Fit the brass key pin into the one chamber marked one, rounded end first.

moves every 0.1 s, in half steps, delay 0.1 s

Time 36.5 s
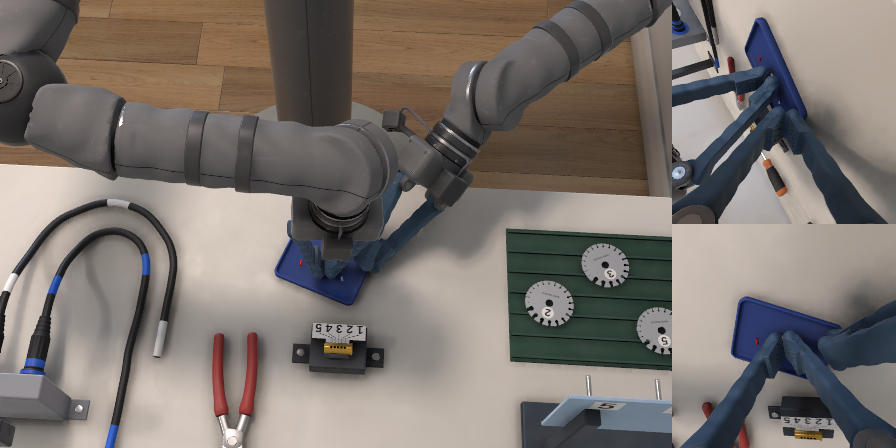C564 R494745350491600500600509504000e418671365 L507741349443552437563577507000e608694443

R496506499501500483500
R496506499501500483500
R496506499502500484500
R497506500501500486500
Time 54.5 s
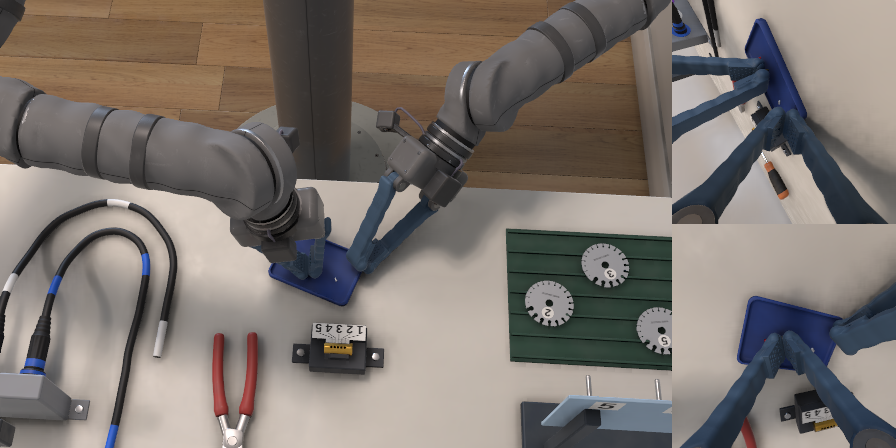C564 R490744350520598501598480504000e397677373 L505741349443552437563577506000e606695442

R498504499500500510500
R498504499500500510500
hold
R500502500499500507500
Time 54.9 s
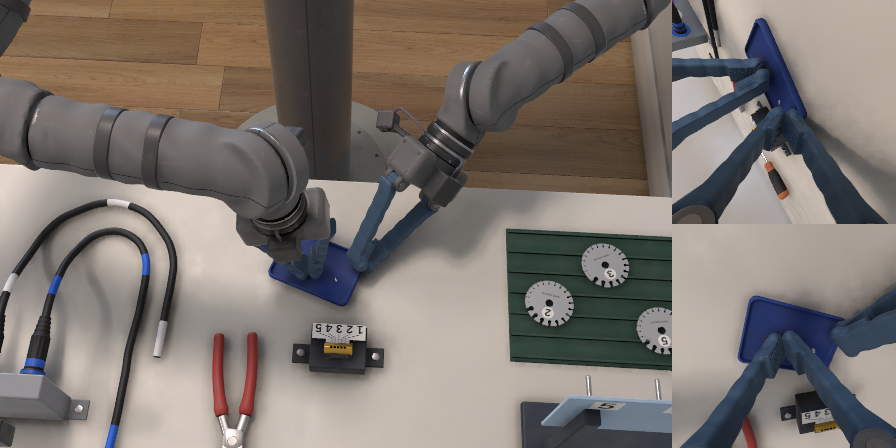C564 R490745350515599501599485504000e400676372 L505741349443552437563577506000e606695442

hold
R500502500499500504500
hold
hold
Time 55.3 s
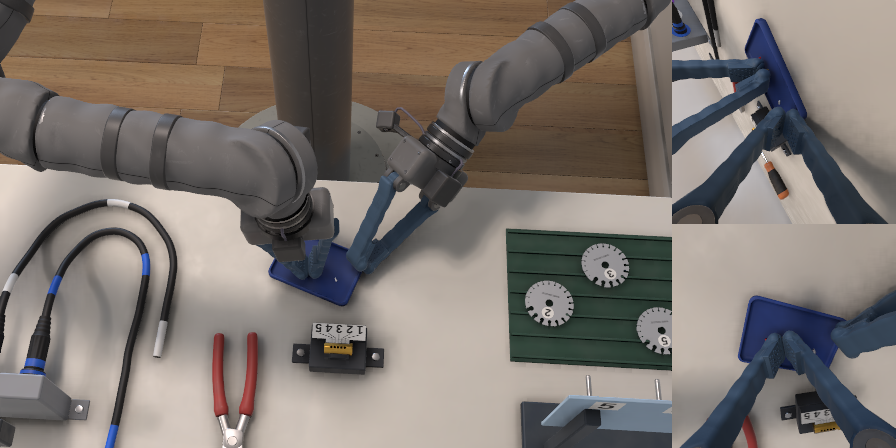C564 R490745350512599500599488504000e401675371 L505741349443552437563577506000e606695442

hold
R500502500500500503500
hold
R500502500501500506500
R500502500499500507500
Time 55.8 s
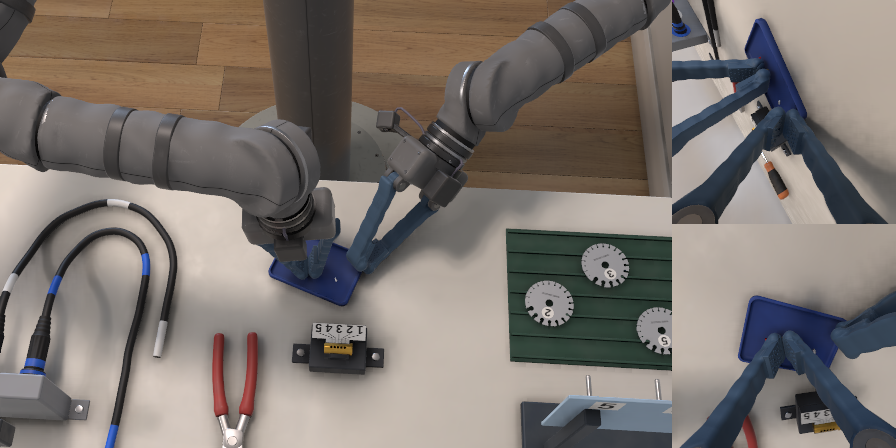C564 R490745350511599500599489504000e402675371 L505741349443552437563577506000e606695442

R501502498499500507500
R501502498498500509500
R501504498501500508500
R500504500500500510500
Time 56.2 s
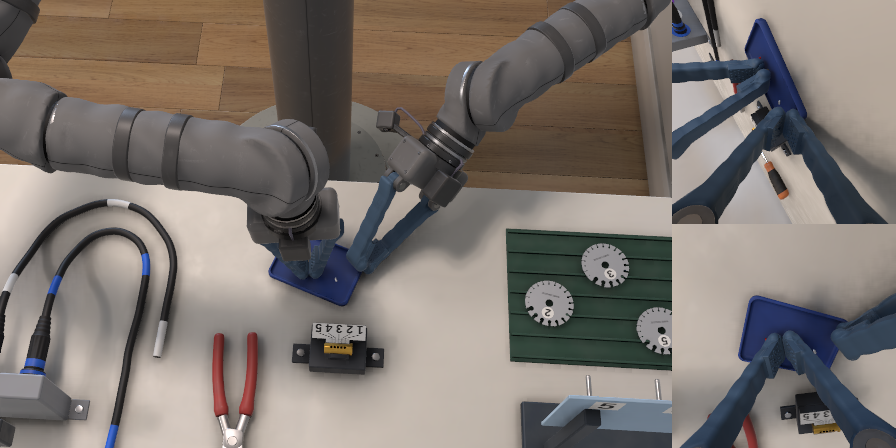C564 R490745350507600500600493504000e405674369 L505741349443552437563577506000e606695442

R500504500500500510500
R500504500498500509500
R500504500499500507500
hold
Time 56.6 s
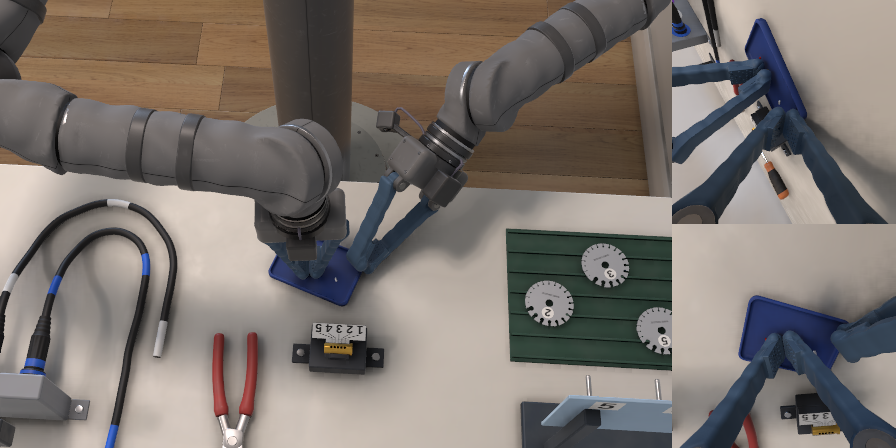C564 R490745350502600500600498504000e408672368 L505741349443552437563577506000e606695442

hold
R498504499500500503500
hold
hold
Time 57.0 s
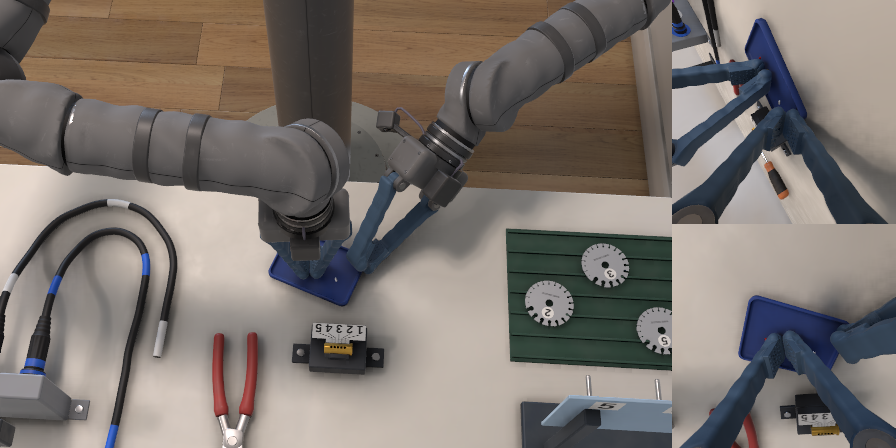C564 R490745350500600500600500504000e408672367 L505741349443552437563577506000e606695442

hold
hold
hold
R503504500
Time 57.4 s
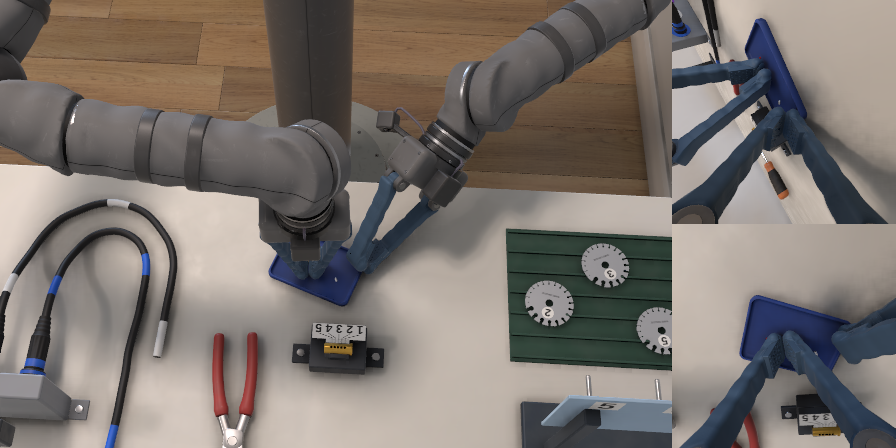C564 R490745350500600500600500504000e409672367 L505741349443552437563577506000e606695442

hold
hold
hold
R503504500
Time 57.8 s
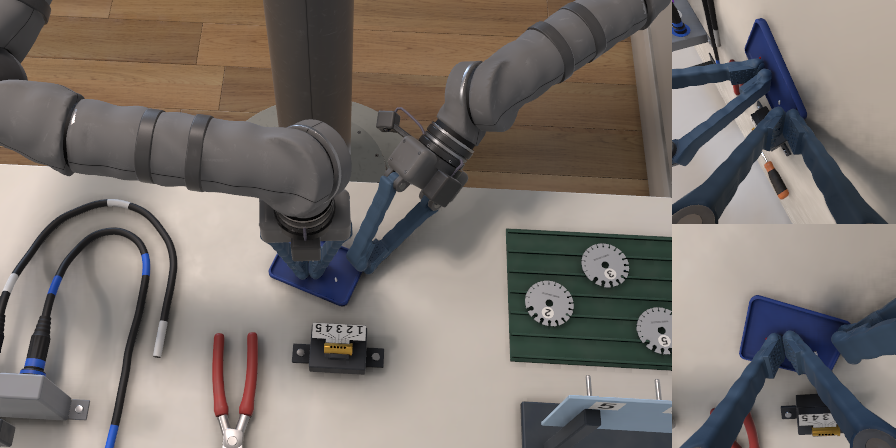C564 R490745350500600500600500504000e409672367 L505741349443552437563577506000e606695442

hold
R503504500
hold
hold
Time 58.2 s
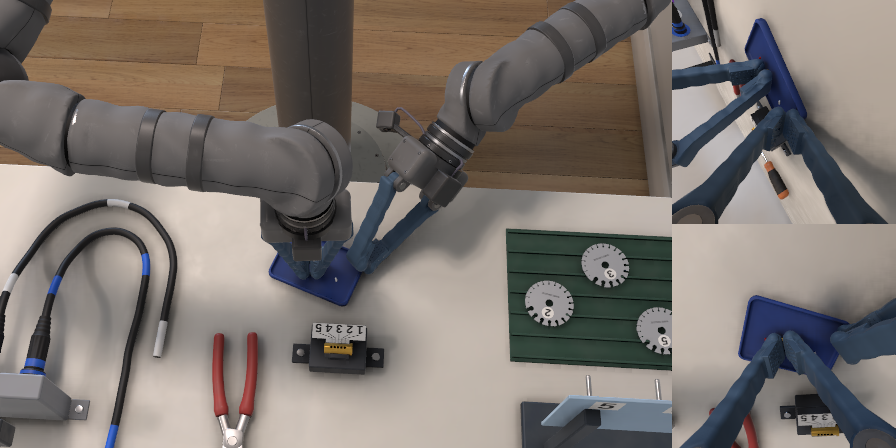C564 R490745350500600500600500504001e409672367 L505741349443552437563577506000e606695442

hold
hold
R500504497
hold
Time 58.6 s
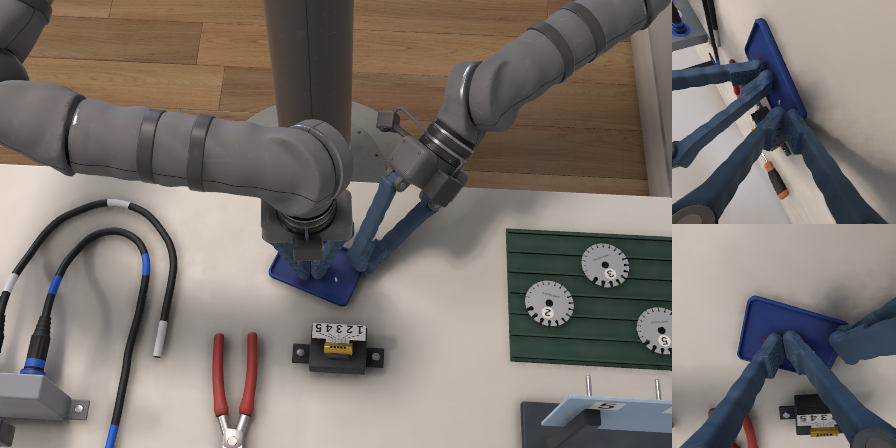C564 R490745350500600500600500504001e409672367 L505741349443552437563577506000e606695442

hold
hold
hold
hold
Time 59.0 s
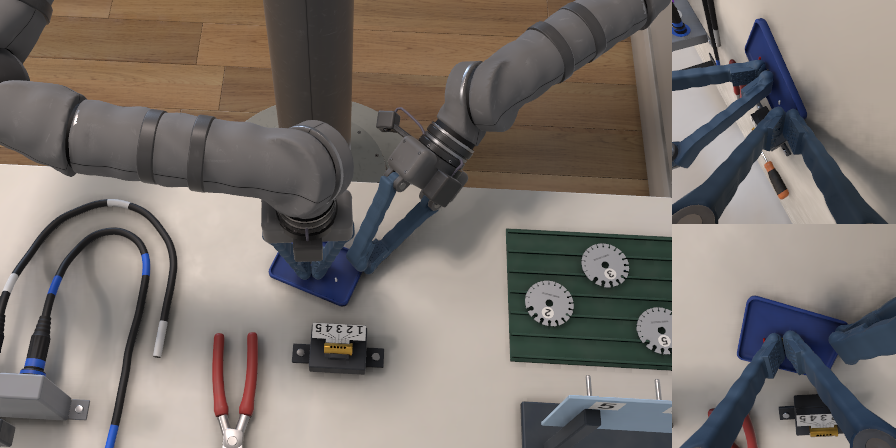C564 R490745350500600500600500504001e409672367 L505741349443552437563577506000e606695442

hold
R497504498
hold
hold
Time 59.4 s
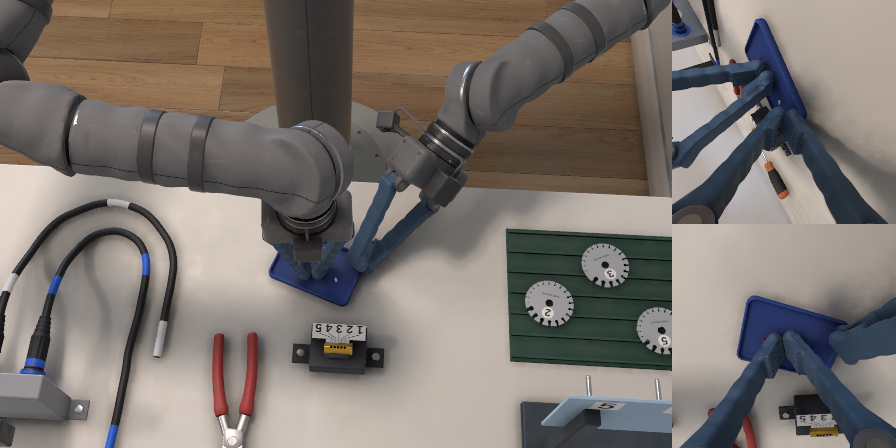C564 R490745350500600500600500504001e409672367 L505741349443552437563577506000e606695442

hold
hold
hold
hold
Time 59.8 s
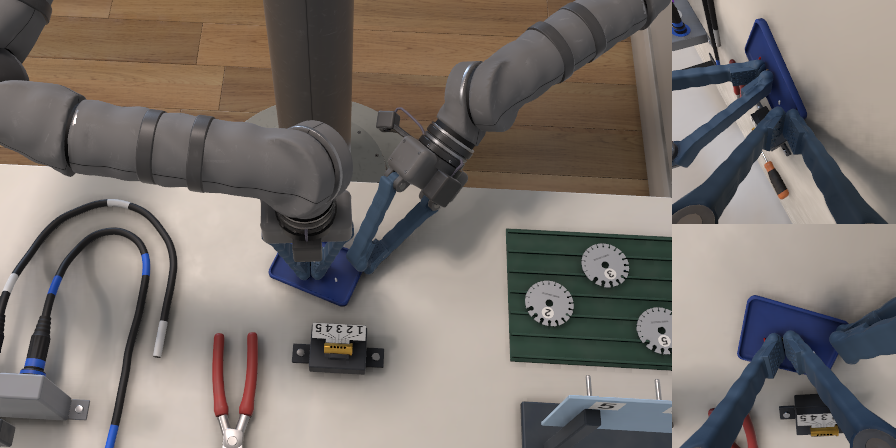C564 R490745350500600500600500504001e409672367 L505741349443552437563577506000e606695442

hold
R498504496
hold
hold
hold
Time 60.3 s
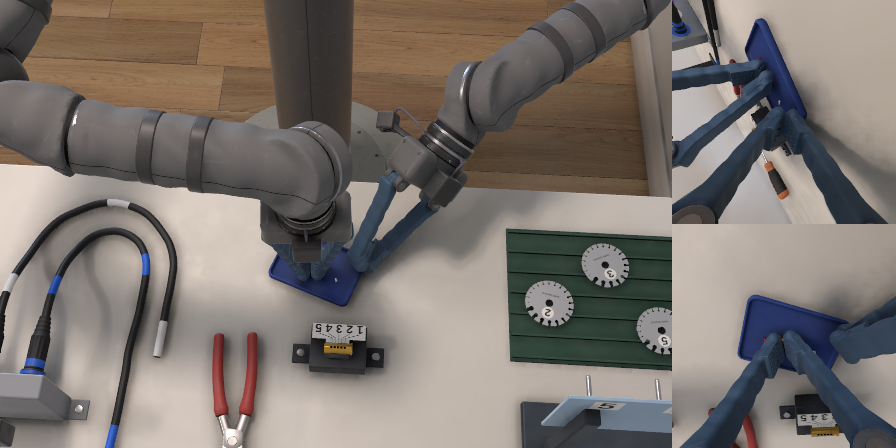C564 R490745350500600500600500504001e409672367 L505741349443552437563577506000e606695442

hold
R498500499
R500498500
R500496500
R500494500
R501490498
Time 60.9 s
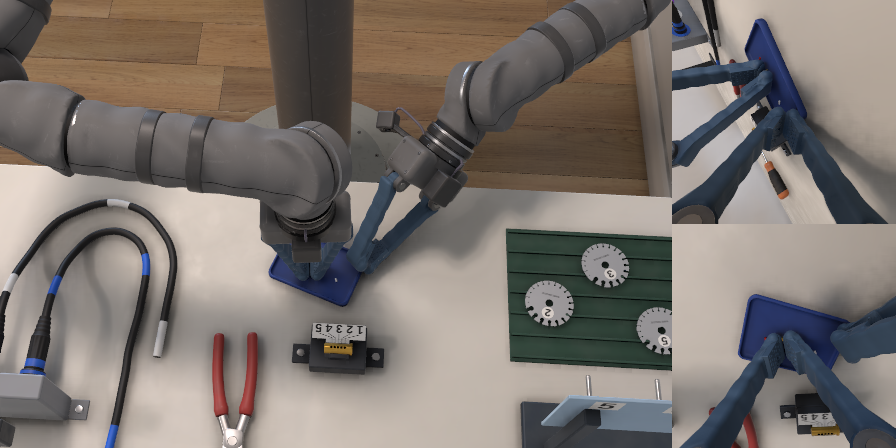C564 R490745350500600500600500504001e409672367 L505741349443552437563577506000e606695442

R501490498
R501492498
hold
R500498500
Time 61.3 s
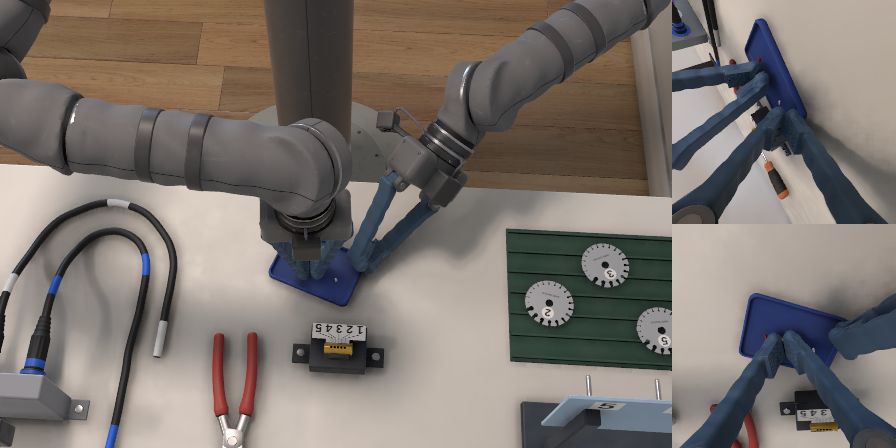C564 R490743350500600500600500504001e409671367 L505741349443552437563577506000e606695442

hold
hold
R500492500500510500500 L509510502
R500482497498520499500e498504503 L516508502
R501472493498532499500 L528506504
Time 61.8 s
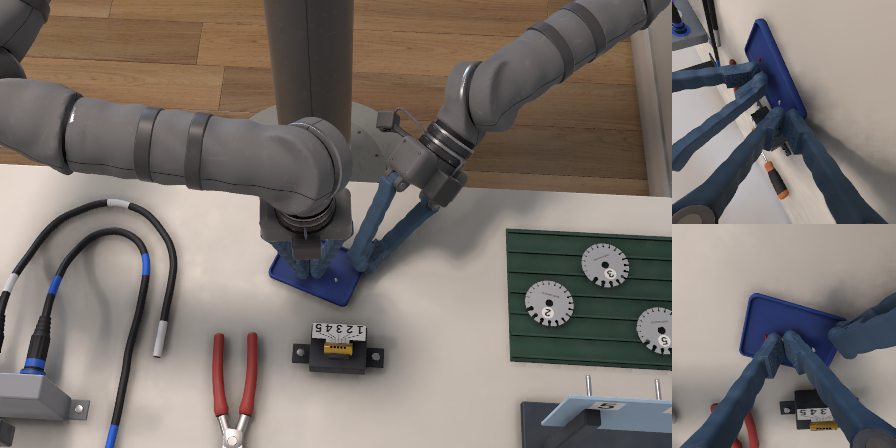C564 R490743350500600500600500502001e409671367 L505741349442552437563577506000e607695443

R501468488498542499500 L536504503
R504466482498548499500 L536504503
R504466478498552499500 L532500502
R505468474498552499500 L525482507
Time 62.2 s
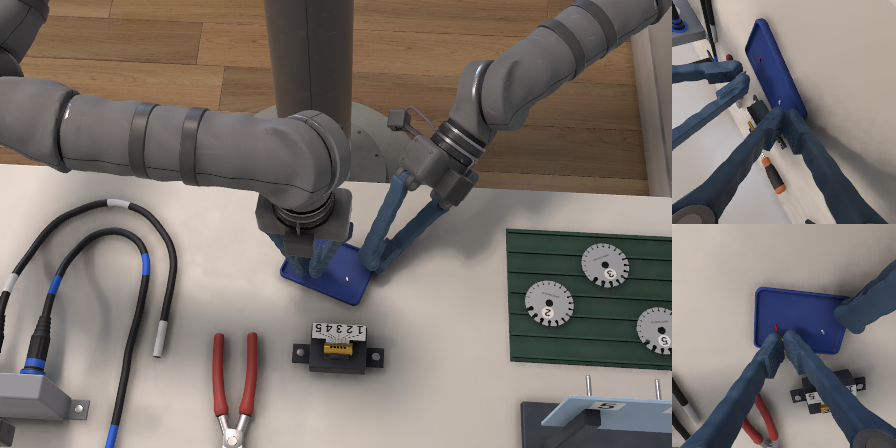C564 R490738348501600499598499480001e409671367 L509741350443552437563577507000e610693444

R505472468500552497500 L523458513
R505476464500552497500 L534428531
R505480461500552497500 L551410552
R506484457498552499500 L567408573
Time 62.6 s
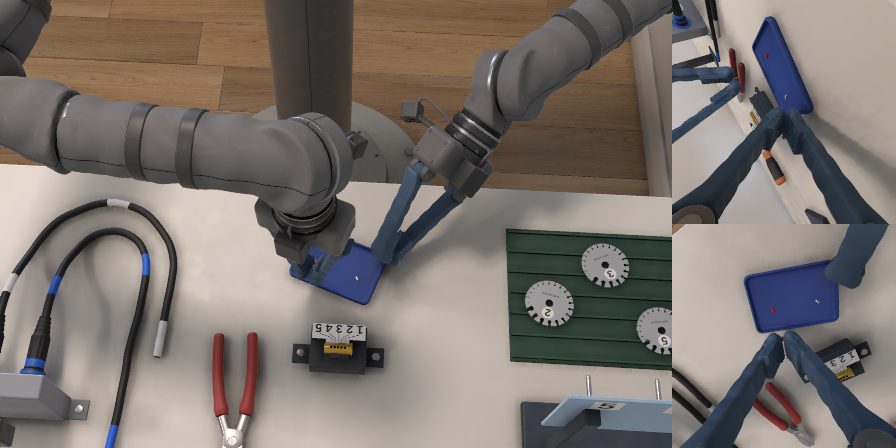C564 R491733343502600499589498454001e410670366 L514735352443553437564577507000e616687447

R507486455498552499500e516490492 L576416582
R507488455498552499500 L571432578
R507490455500552497500 L558450566
R507494455500552497500 L537468544
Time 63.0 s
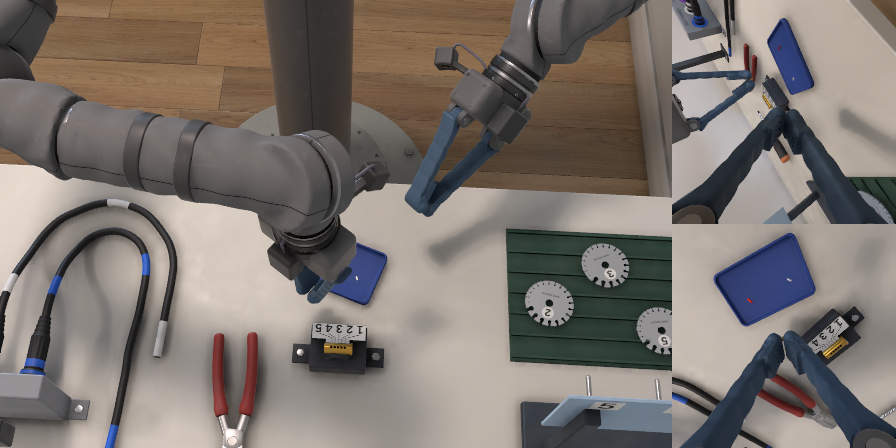C564 R492731337502600498575497434001e412669366 L524723363443553437564577507000e625679457

R506498454500552497500e515492494
R506500457500552497500e516492495
R506502459498552496500
R507504462498552496500
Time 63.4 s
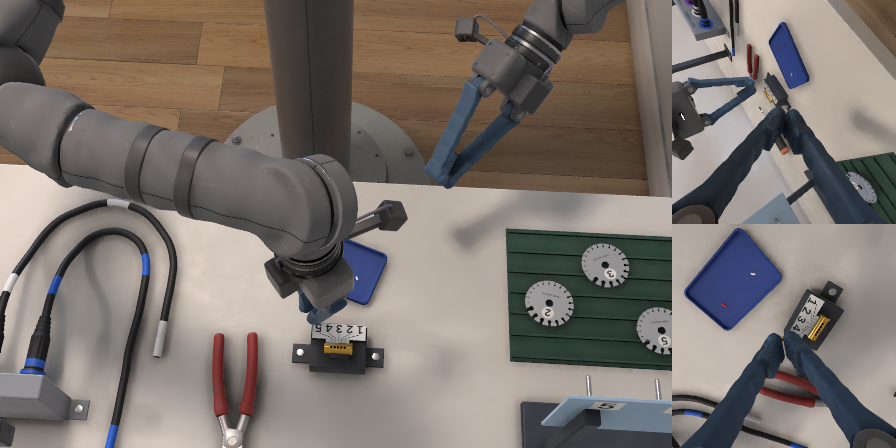C564 R493731329503600498550497414001e415668365 L528719368443553437564577507000e629675463

R504506465500552497500e515496497
R503510470500552497500e514496495
R504510472500552497500e512500497
R503512480500548497500
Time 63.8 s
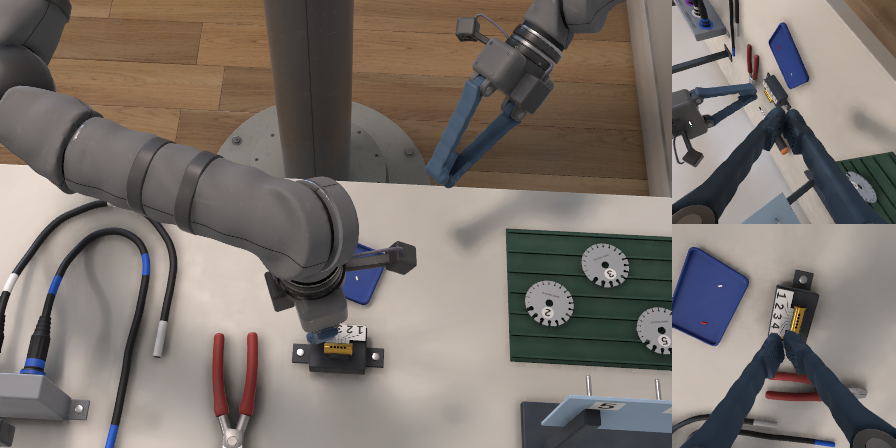C564 R494731324503600497528496404001e417668364 L528719368443553437564577507000e629675463

R504512485500544497500
R502510491500538497500e503502500
R501508496500530497500e498496499
R500504497
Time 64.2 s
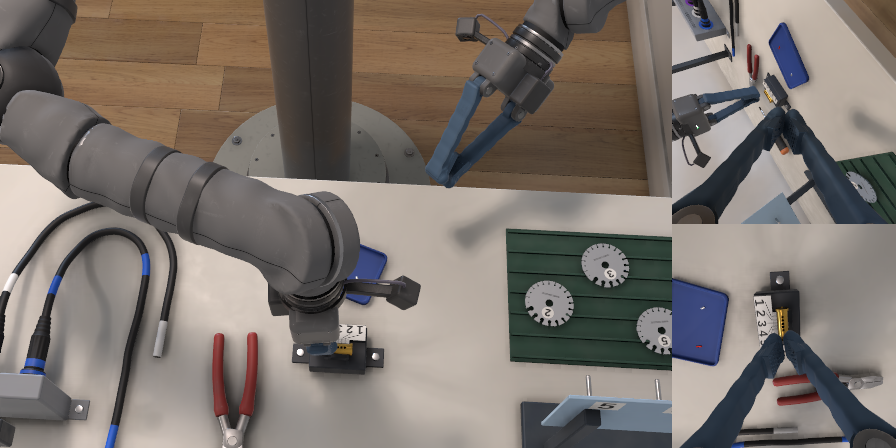C564 R494733322504600496503496400001e419669364 L528719368443553437564577507000e629675463

hold
hold
hold
hold
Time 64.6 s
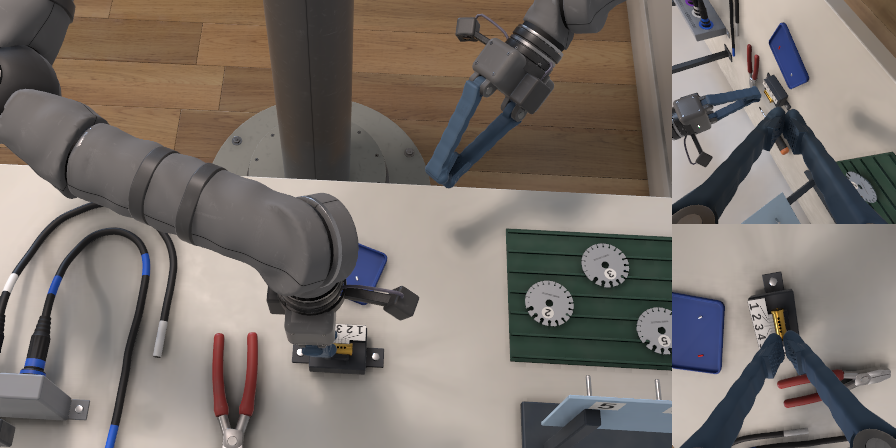C564 R494734321504600496495496400001e418669364 L528719368443553437564577507000e629675463

R517510501
R533518500
R534518501
hold
hold
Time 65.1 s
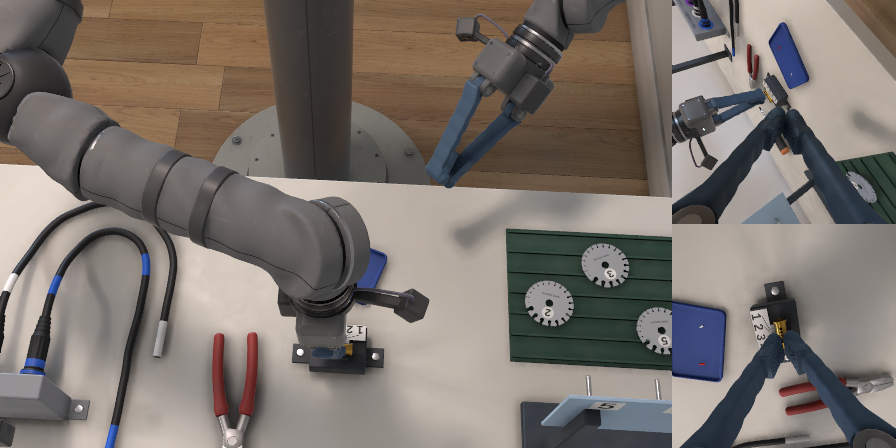C564 R498736321504600496495496400001e422670364 L528719368443553437564577507000e629675463

hold
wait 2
R500502500
R501504498
hold
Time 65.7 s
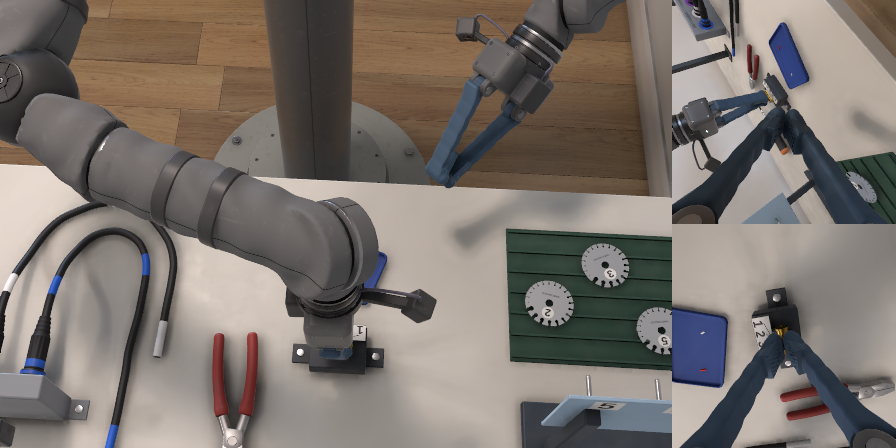C564 R499736321504600496495496400001e423670364 L528719368443553437564577507000e629675463

R501504498
hold
hold
hold
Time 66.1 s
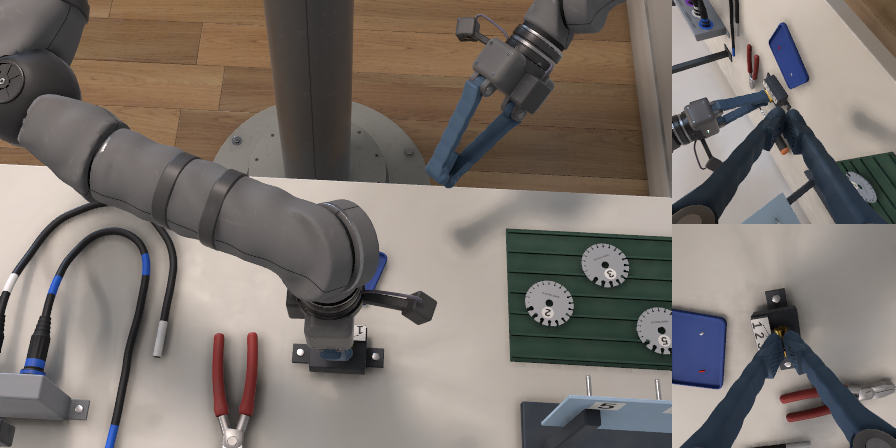C564 R499737321504600496495496400001e423670364 L528719368443553437564577507000e629675463

R499500502
hold
hold
R500502500
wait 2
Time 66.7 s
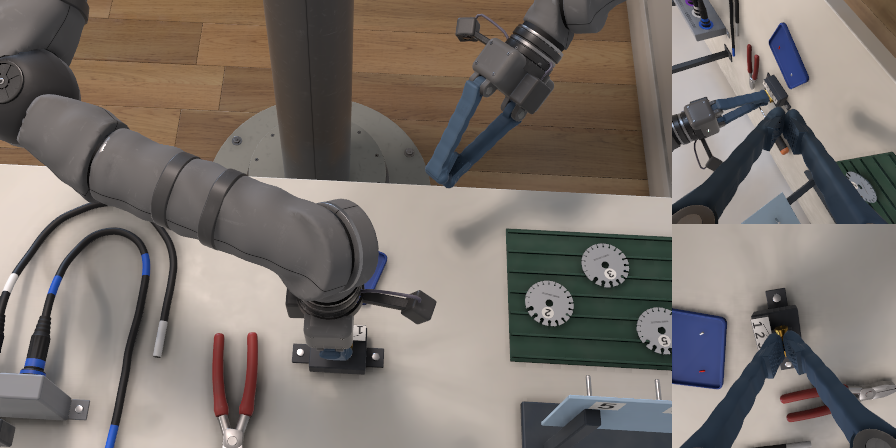C564 R499737321504600496495496400001e423670364 L528719368443553437564577507000e629675463

hold
hold
hold
R500502500
hold
hold
R500502500
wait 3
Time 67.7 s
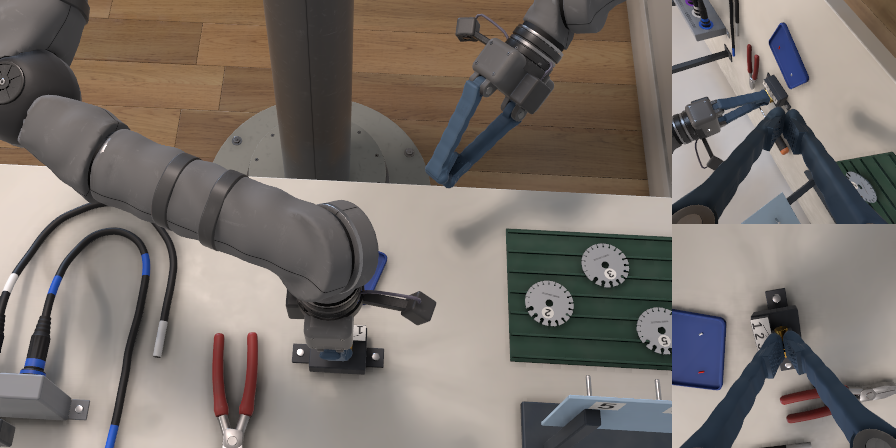C564 R499737321504600496495496400001e423670364 L528719368443553437564577507000e629675463

R500502500
hold
hold
hold
R500502500500500500510
R500502500500500500508
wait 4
R500498500500500500504
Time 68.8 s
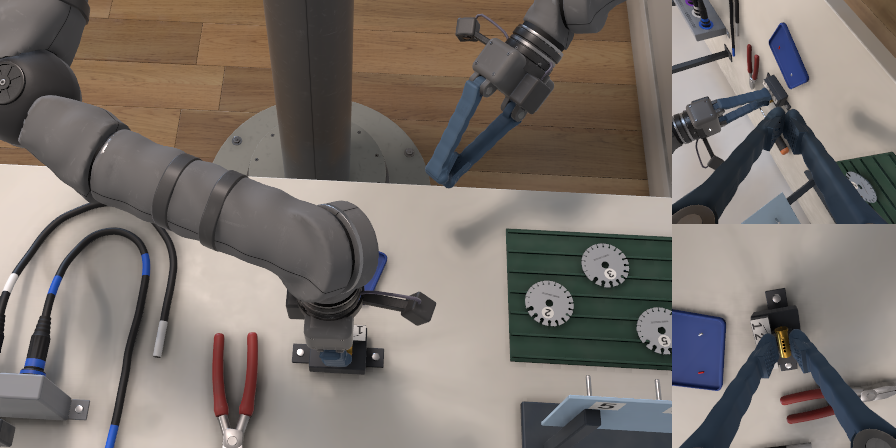C564 R499738321504600496495496400014e423670364 L528719368443553437564577507000e629675463

R500494500
R500488500500500500508
R500482500
R500480500
hold
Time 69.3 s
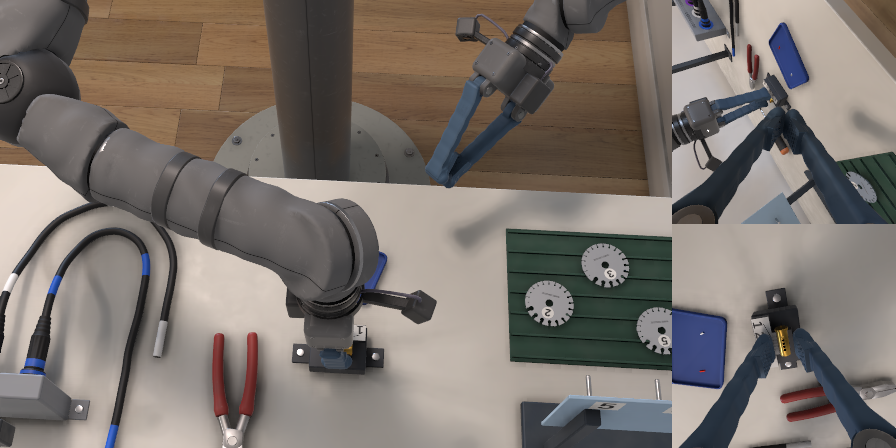C564 R499736321504600495495496400022e423669364 L528719368443553437564577507000e629675463

hold
hold
hold
R497480500500500500508
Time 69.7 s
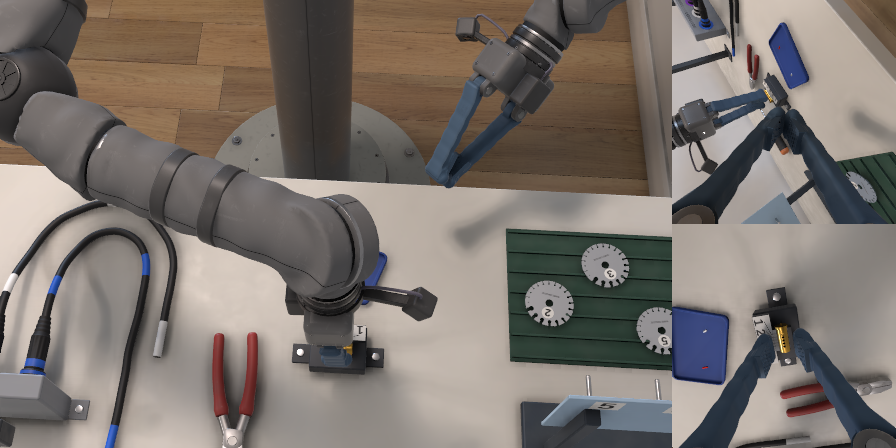C564 R499735321504600496495496400022e422669364 L528719368443553437564577507000e629675463

R492458501500500500518
R482428501
R469410501
R460410502
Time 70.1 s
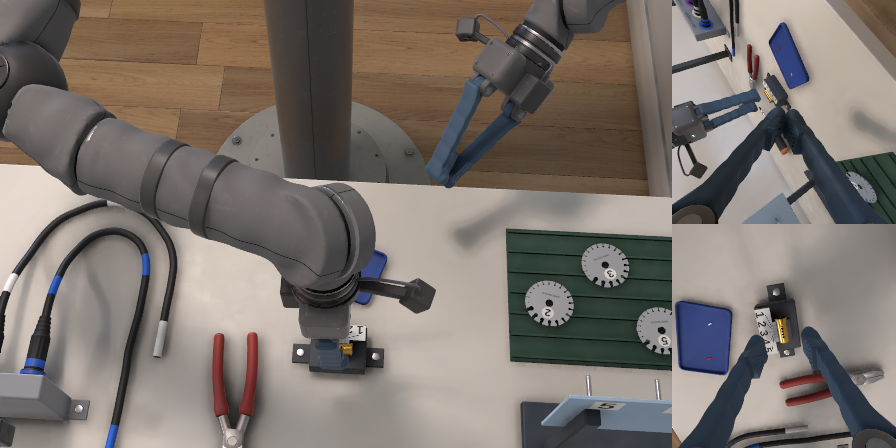C564 R497728322504600495495495400040e421666363 L528719368443553437563577507000e629675463

R460422502
R470448502
hold
hold
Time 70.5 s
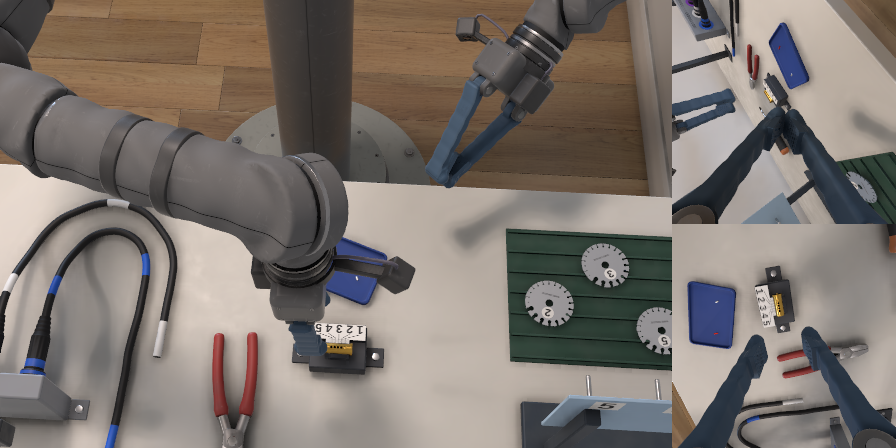C564 R492716322505600495495495400040e414658362 L528719368443553437563577507000e629675463

hold
hold
R500500500
hold
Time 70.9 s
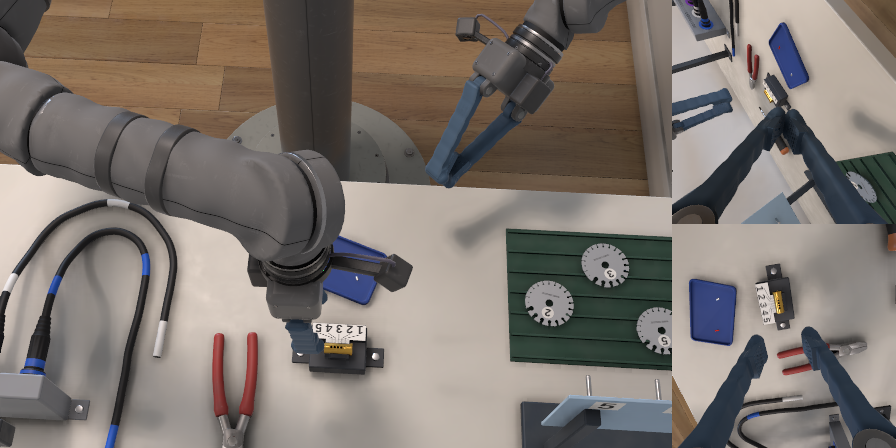C564 R491716322504600496495496400040e414658362 L528719368443553437564577507000e629675463

hold
hold
hold
hold
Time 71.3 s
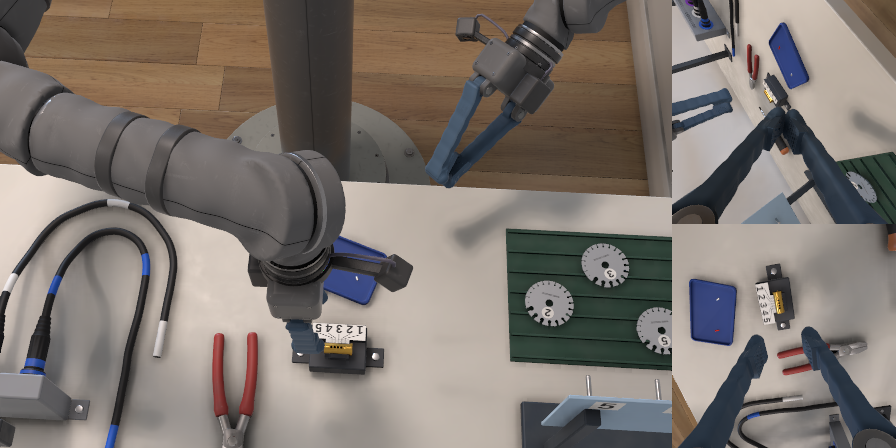C564 R491716322504600496495496400040e414658362 L528719368443553437564577507000e629675463

done
